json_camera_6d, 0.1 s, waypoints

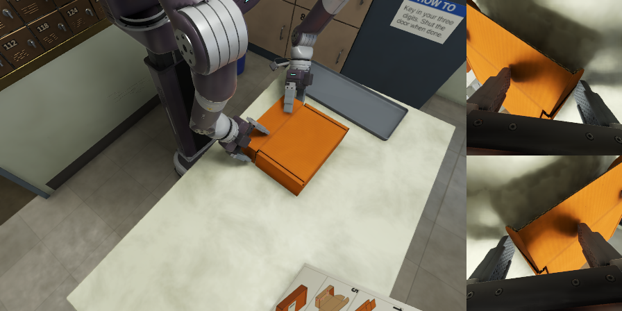R 70 -35 779, 64 25 72, 54 -82 -19, 94. L 210 -166 855, -7 95 32, 55 -23 80, 94. Base. Camera 1519, -1 -51 -86
{"right": {"position": [0.070, -0.035, 0.779], "rotation": [-0.548, -0.509, 0.664, 0.536, -0.823, -0.189], "gripper": 0.094}, "left": {"position": [0.210, -0.166, 0.855], "rotation": [-0.831, -0.227, 0.507, 0.552, -0.230, 0.801], "gripper": 0.094}, "base": [0.000, 0.000, 0.000]}

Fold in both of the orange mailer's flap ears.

{"right": {"position": [0.070, -0.035, 0.780], "rotation": [-0.548, -0.510, 0.663, 0.537, -0.822, -0.189], "gripper": 0.094}, "left": {"position": [0.209, -0.165, 0.856], "rotation": [-0.831, -0.229, 0.507, 0.553, -0.235, 0.800], "gripper": 0.094}, "base": [0.001, 0.000, 0.000]}
